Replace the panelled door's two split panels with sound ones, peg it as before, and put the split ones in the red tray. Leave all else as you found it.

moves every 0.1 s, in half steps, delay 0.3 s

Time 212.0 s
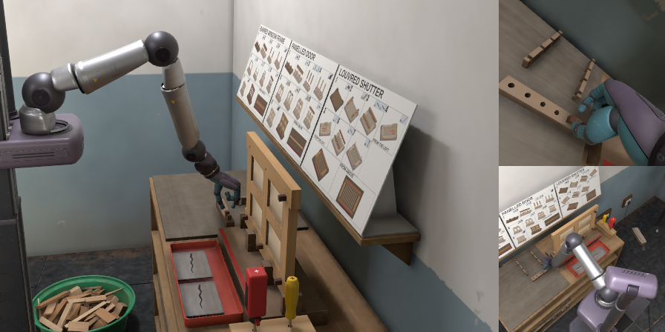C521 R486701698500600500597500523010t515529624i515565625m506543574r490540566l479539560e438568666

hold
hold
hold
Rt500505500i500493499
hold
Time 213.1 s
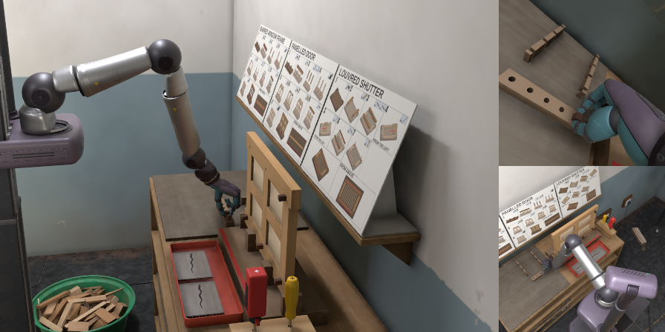C521 R486706698500600500597500523003t515533625i516559626m506543574r490540566l479539560e440571666

R499498498t501512496m500500497r500500497
R499484498i502489497m500500497r500500497l501501498
R499468498t501510497m500500497l500500498
R499452498m500500497r500500497l500500498
R496442498m500500497l500500498
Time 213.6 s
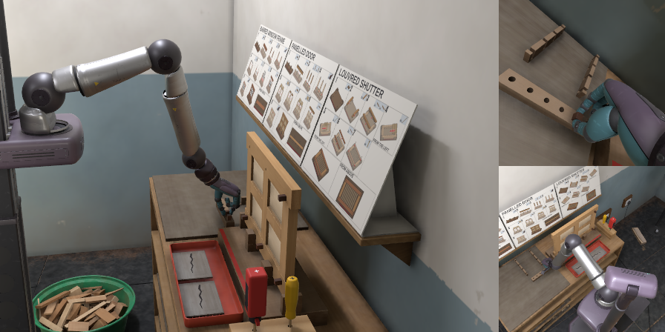C521 R486706698500600500597500523001t515535624i516558625m506544571r490540562l479539557e440571666

R494426492500500494500t501511497m500500497r500501497l500501498
R490410482503500485500
R487400466508500472500i501489496m500500497l500501498e478434427
R483398449510500463500r499501499e480446402
R483406428512498456500e484464385
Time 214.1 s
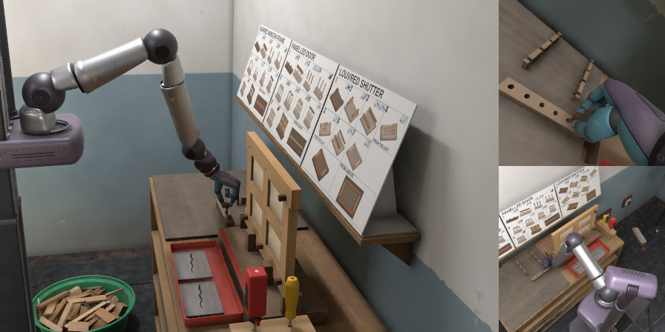C521 R485695697502600500597498523001t515534624i516557626m507544566r491541558l479540553e435559665

R485416411512498453500m500501499r499501499l500501499
R487426393514498451500
R490432383514500451500
R492436376514500451500
R493440377514500451500
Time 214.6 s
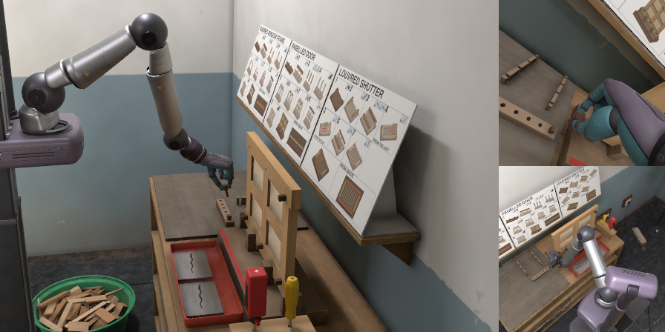C521 R484675685529595507593470522002t515534624i516557626m507544563r490542557l478542551e431551643

R496444380514498451500
R500446382513498450500
R502448385513500450500
R505450388513500450500
R509454393513500450500e481550419
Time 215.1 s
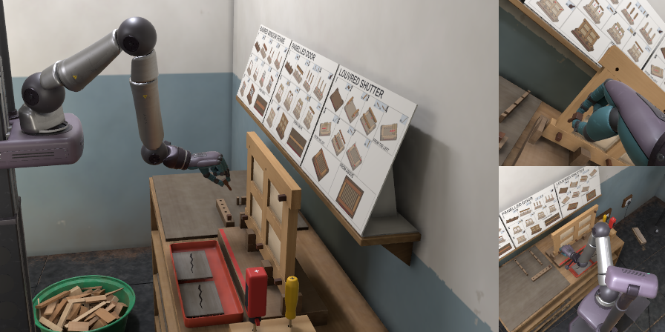C521 R484661660560579515577439518002t515534624i516557626m507545563r490542556l478542551e427553622

R513456397513500450500
R515458400511500448500
R518460404510502450500
R519460405510502450500
R523460410511500451500e478566440
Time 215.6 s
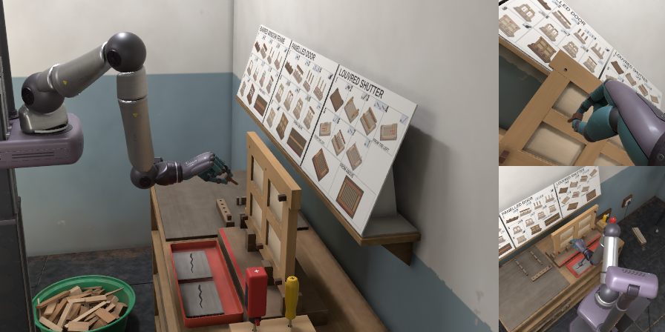C521 R488649636585549521547413511002t515534624i516557626m507545563r490542556l478542551e423562606

R532460417511500451500e466572429
R539462428511500454500e460578429
R540466445509502461500e472570448
R534474460507502471500e476554463
R522482479e488536479
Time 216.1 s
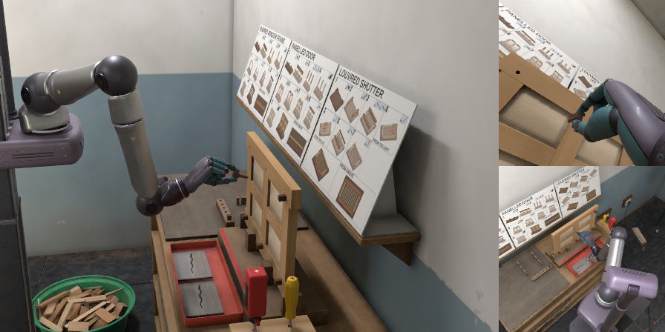C521 R494640618596515523515401504002t515534624i516557626m507545563r490542556l478542551e418576593

hold
hold
hold
hold
hold
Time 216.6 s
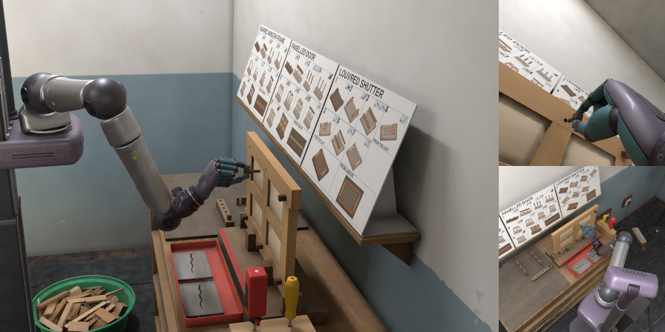C521 R499636613597502523502400501002t515534624i516557626m507545563r490542556l478542551e415583589

hold
R495498504
hold
R495498504
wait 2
R504496505
R511494507
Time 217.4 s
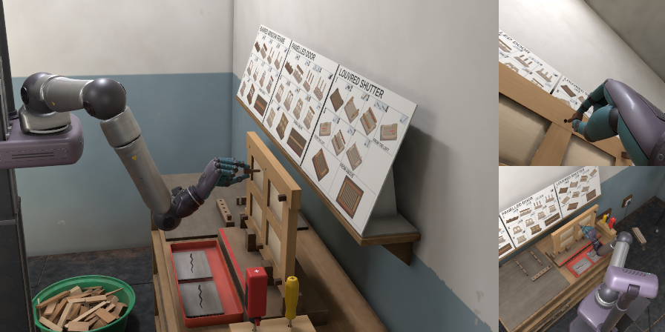C521 R499636613597502523502400501002t515534624i516557626m507545563r490542556l478542551e415583589

R515494508
R516496507502500499500
R516498507
R515498505
R515498505
R512498505
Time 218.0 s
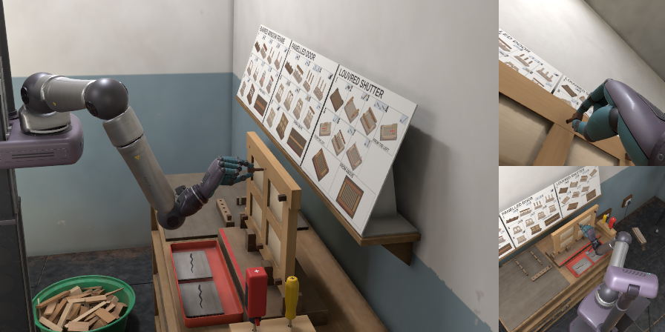C521 R503636614597502523502400500002t515534624i516557626m507545563r490542556l478542551e416584590

R510498505
hold
hold
hold
R505498503
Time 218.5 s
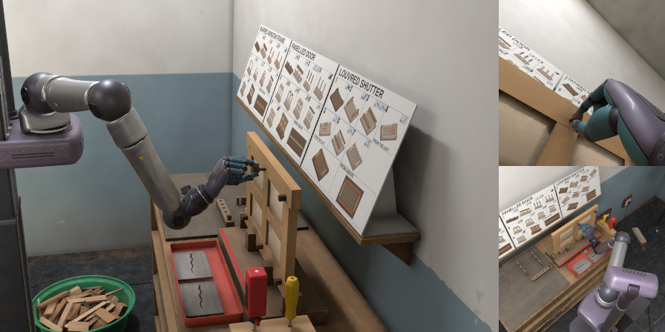C521 R505636615597502523502400500002t515534624i516557626m507545563r490542556l478542551e418584591

R512498505
R519498507
R522498507
R522498507
R519498507
R512498505
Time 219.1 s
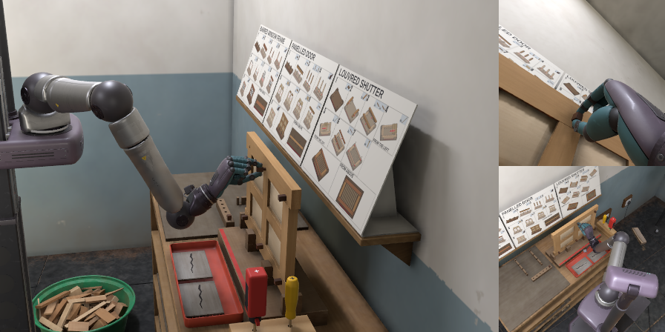C521 R508636616597502523502400500002t515534624i516557626m507545563r490542556l478542551e419585592

hold
hold
hold
Rt501508498i501492497r500501500
Rt500503499i500497499
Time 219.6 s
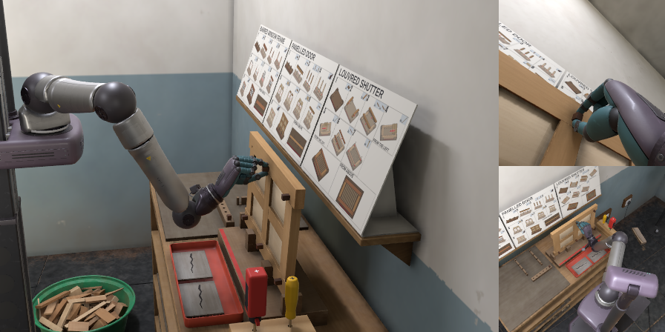C521 R511636616597502523502400500002t515534624i516557626m507545563r490542556l478542551e420586593

Rt500499500i500501500r500499500
Rt500497500i500503500r500499500
Rt500495500i499505500
Rt500491500i499510500m500498503r500500503l500498503
Rt500491500i499508500m500499507r500499504l500499503
Rt500494500i500504500m500500505r500499507l501498506
Rt500499500m500500503l501500503
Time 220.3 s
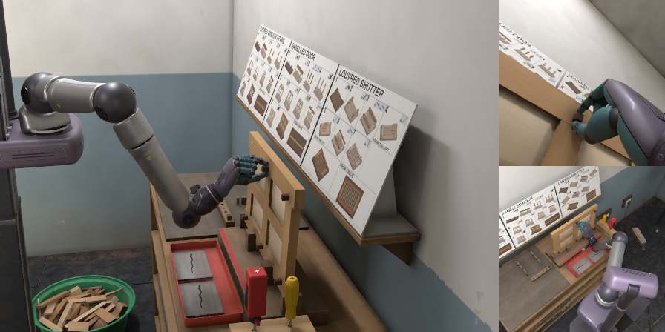C521 R511636616597502523502400500011t515528624i515564626m507544564r490541557l478541552e420586593

Rm500500502r500500504l500500503
Rr500500502l500500502
R496498501t500501500m500500502r500500502
R493498501m499500502
R476498497m499500502l501500501
R455500494498500501500m500500502
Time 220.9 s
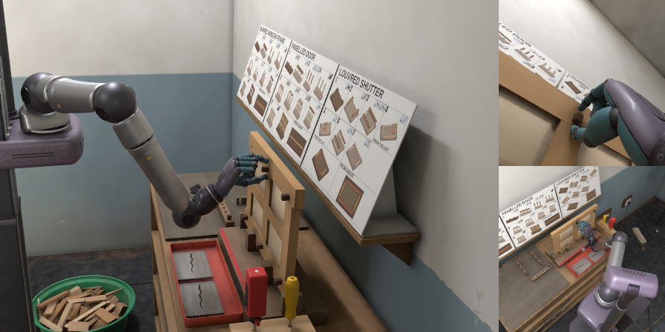C521 R511636616597502523502400500017t515524624i515568626m507543570r490540565l478540558e420586593

R428506496496500511500t500502500m500500502l500499501
R409514504495500522500m500500502
R406524522494498534500t500501500
R416534540492498541500
R438540560489498546500e490440513
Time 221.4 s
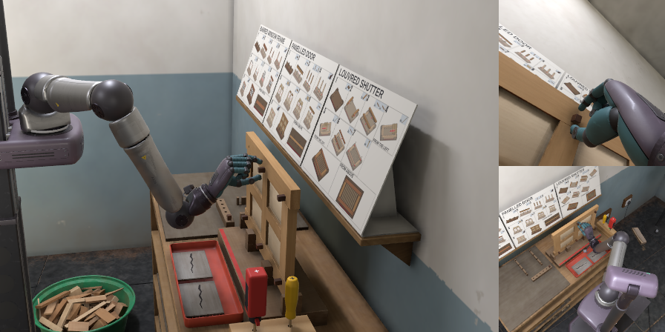C521 R504636615597505522505400501015t515525624i515568626m506543573r490540566l479539559e417581590

R458542577488498547500
R472542587488498547500
R477544593488496547500
R478544592489498546500
R480546593489498549500
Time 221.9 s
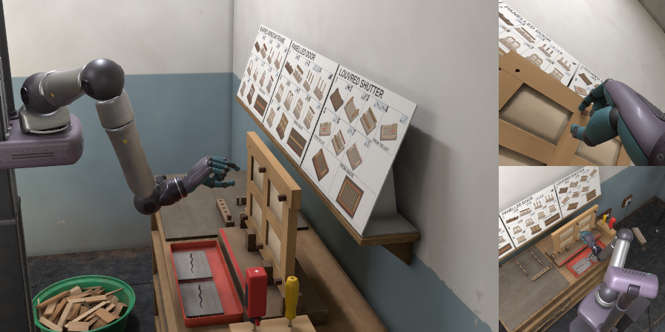C521 R490645626591535522534406507015t515526624i515568626m506543574r490540566l478539560e415569593

R482548594489498549500
R485552594489498549500
R489554596488498547500
R492558596488500547500
R499562598488500547500
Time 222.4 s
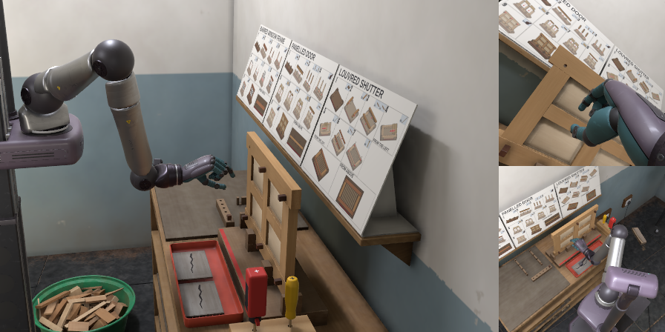C521 R485658647571568519566427515015t515526624i515568626m506543574r490540566l478539560e420560605

R502566598488500547500e540490584
R506568600488500547500
R509570600488500547500
R510574599488500547500
R512578597488502547500
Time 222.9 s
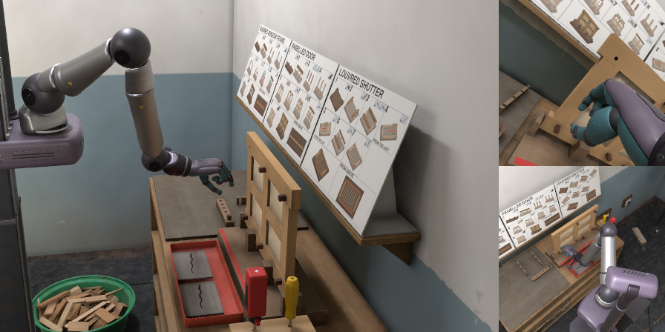C521 R484671664547587513585451520015t515526624i515568626m506543574r490540566l478539560e429557621

R514582588488502547500
R516584578489502543500
R515572558490502535500
R511558541492502525500
R505532522495500515500
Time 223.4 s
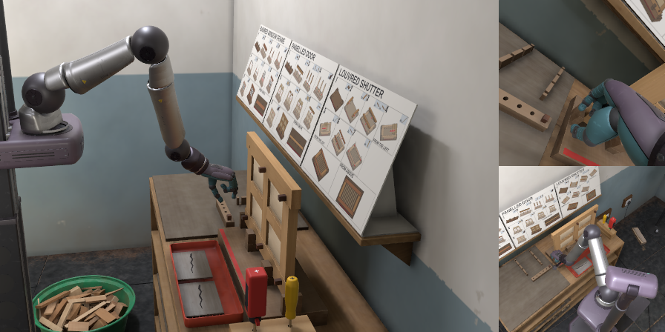C521 R486688684515599504596485523015t515526624i515568626m506543574r490540566l478539560e436560646

hold
R500502500
hold
hold
hold
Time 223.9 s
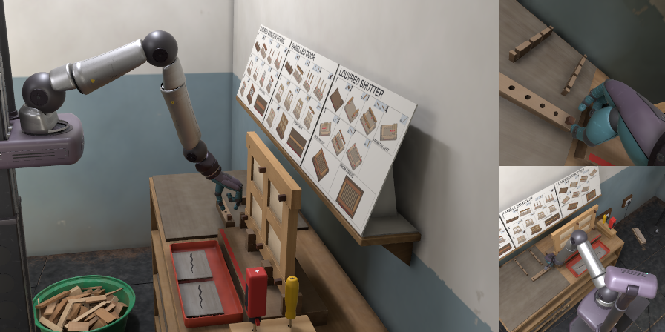C521 R487698691500600500597500523015t515526624i515568626m506543574r490540566l478539560e438564658

hold
R500500497
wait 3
R497510497i500499500
R497522497t500504499i500494499m500501500r500500499l501500499
R497530497t500503500i500497500r500500501l501500500
R499534498t500504499i500496499r500500499
R497530500t500500501i500501500r500500501
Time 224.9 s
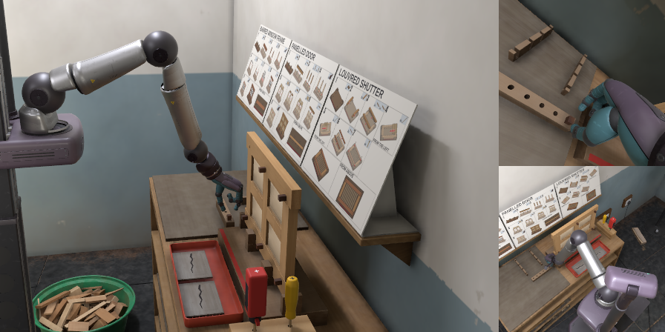C521 R487699690500600500597500523014t515526624i515568626m506543574r490540566l478539560e439566657

R497526500t500502500i500496499r500500499
R499516498t500498500i500501500r500500501
Rt500499500
hold
hold
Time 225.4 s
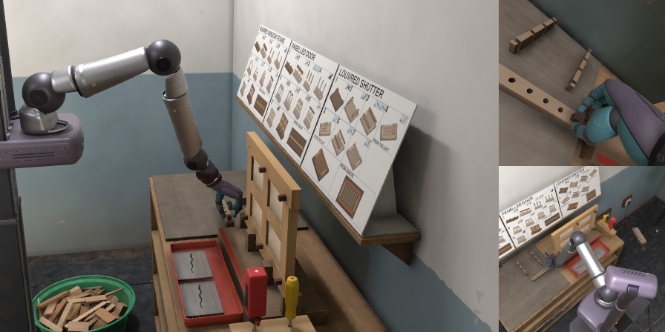C521 R487705690500600500597500523009t515530624i515563625m506544574r490540566l479539559e441571657

Rt500505500i500497500
hold
hold
Rt500504500i500497500r500500499
Ri500497500
Rt500504500i500497500
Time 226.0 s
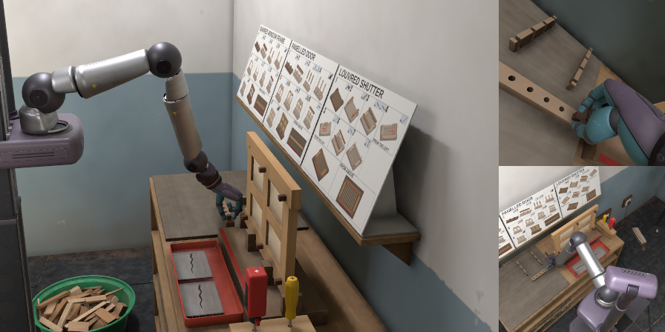C521 R487706690500600500597500523006t515532624i516562625m506544574r490540567l479539560e441572657

Rt500501500i500499500
Rt501505498i501495498m500500499r500500499l500500499
Rt501509497i502491497m500500497r500500497l500500497
Rt501510497i502490497l501500497
R499496498t501510497m500500497r500500497
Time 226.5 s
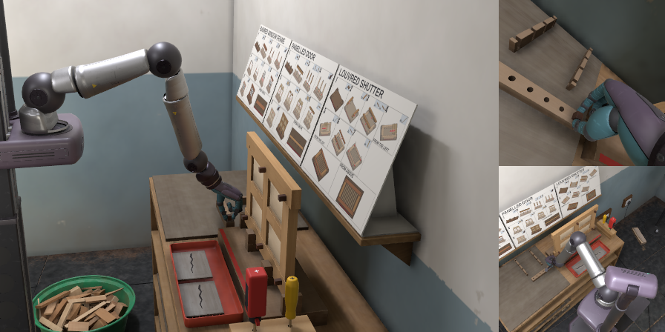C521 R487706690500600500597500523002t515535624i516560625m506544574r490540566l479539559e441572657

R497484500t501510497m500500497r500500497l501501497
R497468500m500500497
R497452500m500500497r500500497l500500498
R499442498502500499500m500500497r500501497l500500498
R498422491504498492500e477438470
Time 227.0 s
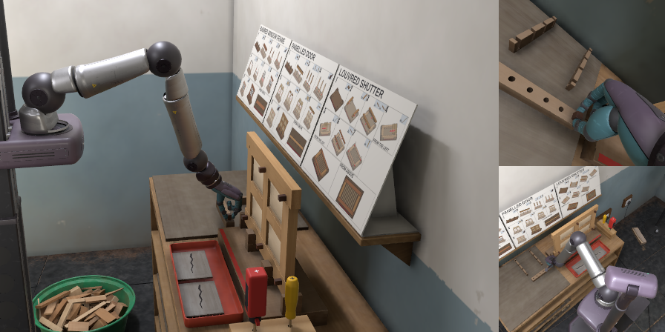C521 R487704690500600500597500523001t515536624i517559625m506544569r490540561l479540555e440570657

R496404480507496486500m500500497r500501498l500501498e471434435
R491392465511492475500
R487392454516490466500m500500497r500501498l500501499
R484402448518490459500
R483412446519492455500
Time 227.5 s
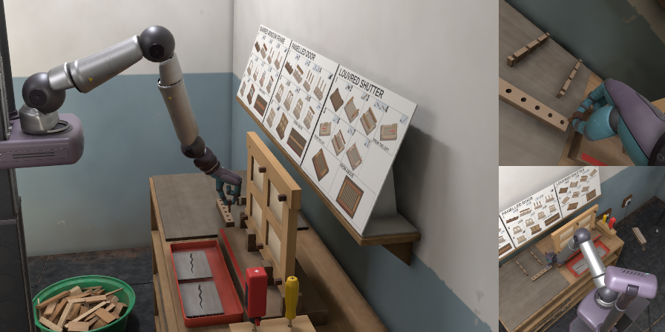C521 R487685687509600504596490525001t515536624i517559625m506544564r490541557l479541552e435557649

R484422448520494452500m500501500r499501499l500501499
R483430449518496450500
R483434452518496450500
R484438453517498452500
R484440456517500452500
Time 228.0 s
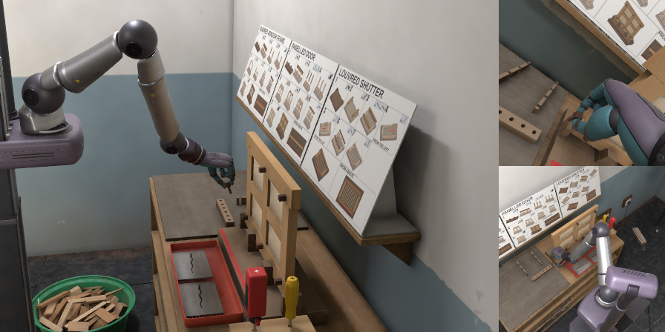C521 R485668676540590516586457527001t515536624i517559625m507545563r490542556l478542551e428554623

R485444460517502452500e484544432
R486448462517502452500
R487454466515504450500
R490458469515506450500
R492460472514506449500
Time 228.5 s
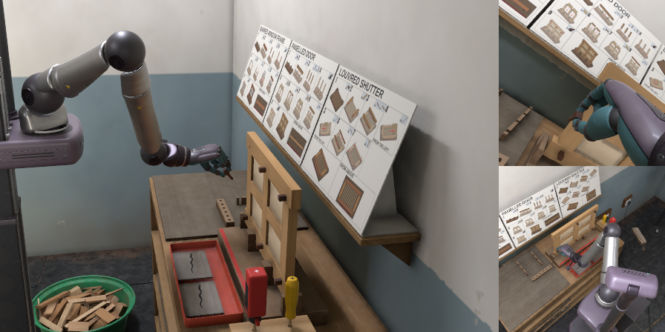C521 R484656669565572524569431521001t515536624i517559625m507545563r490542556l478542551e423560608

R492462472513508450500
R494462474513508450500
R499464477513508450500
R504466480513506450500e501576473
R514466486511506451500e493584467
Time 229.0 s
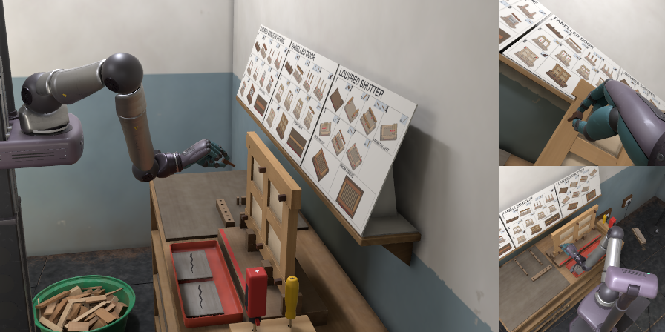C521 R483645662588539526538408510001t515536624i517559625m507545563r490542556l478542550e424573601

R521468488510508453500e489586465
R522472492509508461500e492576478
R520480496507506471500t502510497r500501500e494560487
Re494534490
R506494500501500492500
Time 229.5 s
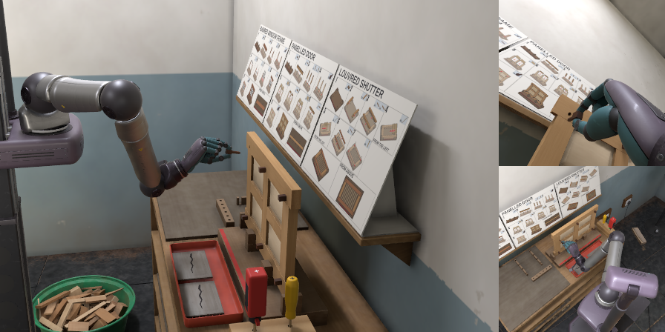C521 R487638660597510524509400502001t515536624i517559625m507545563r490542556l478542550e423589596

R500496500
hold
hold
hold
hold
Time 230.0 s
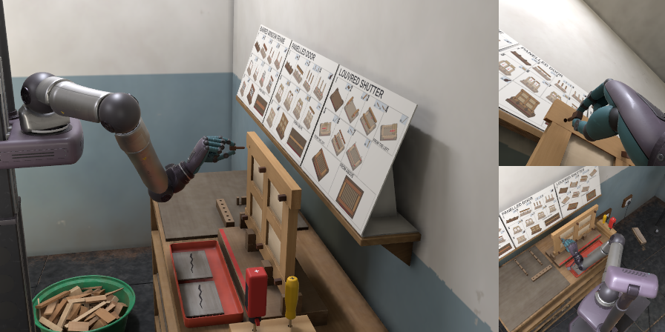C521 R489636659597502523502400501001t516536624i517559625m507545563r490543556l478542550e422593594

hold
R497498503
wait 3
R505498503e499506498
R512498505e495514494
R518498506e491520489
R517498504e491518489
R517498504
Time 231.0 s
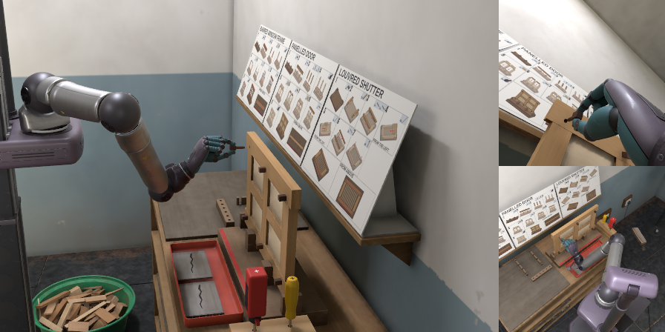C521 R490636660597502523502400501001t516536624i517559625m507545563r490543556l478542550e422594594

R517498504
R517498504
R514498504
R508498504
hold
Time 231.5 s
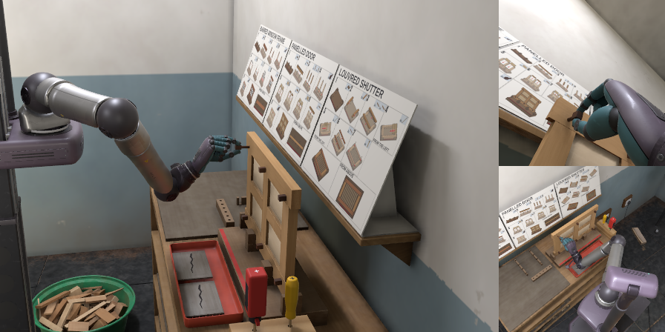C521 R494636661597502523502400501001t516536624i517559625m507545563r490543556l478542550e421596594

hold
R498498501
hold
hold
R507498502
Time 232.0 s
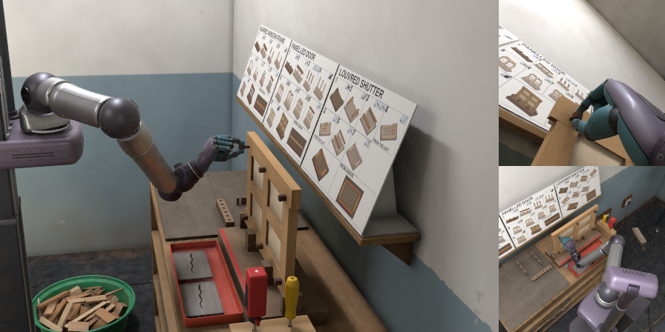C521 R495636661597502523502400501001t516536624i517559625m507545563r490543556l478542550e422596594

R514498504
R521498506
R521500506
R522500505
R521498506
R514498504500502500500
